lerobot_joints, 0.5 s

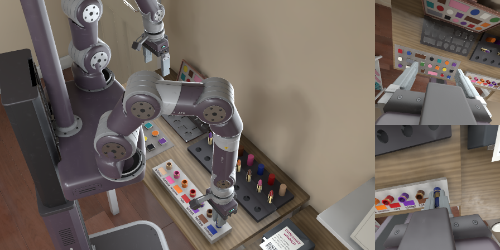R joints 22 31 50 99 2 0 -39, 317 -292 59, -1 0 -100, 26 -96 0, 13. L joints 20 1 25 130 0 23 0, 294 275 254, 1 0 -100, 35 -94 0, 94. Torso joints 804. Base. Camera -28 -1000 1260, 23 67 -71, 94 -33 -1
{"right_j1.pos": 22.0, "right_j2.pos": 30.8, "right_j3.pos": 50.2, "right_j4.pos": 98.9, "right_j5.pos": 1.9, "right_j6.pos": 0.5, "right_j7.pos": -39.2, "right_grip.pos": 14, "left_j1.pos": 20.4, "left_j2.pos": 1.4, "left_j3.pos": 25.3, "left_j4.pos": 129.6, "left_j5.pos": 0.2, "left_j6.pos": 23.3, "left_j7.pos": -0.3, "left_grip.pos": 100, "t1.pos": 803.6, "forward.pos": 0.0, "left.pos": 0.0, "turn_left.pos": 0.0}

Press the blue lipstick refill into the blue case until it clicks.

{"right_j1.pos": 22.0, "right_j2.pos": 28.4, "right_j3.pos": 51.5, "right_j4.pos": 99.2, "right_j5.pos": 2.8, "right_j6.pos": 1.2, "right_j7.pos": -40.1, "right_grip.pos": 0, "left_j1.pos": 20.4, "left_j2.pos": 1.3, "left_j3.pos": 25.3, "left_j4.pos": 129.7, "left_j5.pos": 0.3, "left_j6.pos": 23.4, "left_j7.pos": -0.4, "left_grip.pos": 100, "t1.pos": 802.8, "forward.pos": 0.0, "left.pos": 0.0, "turn_left.pos": 0.0}
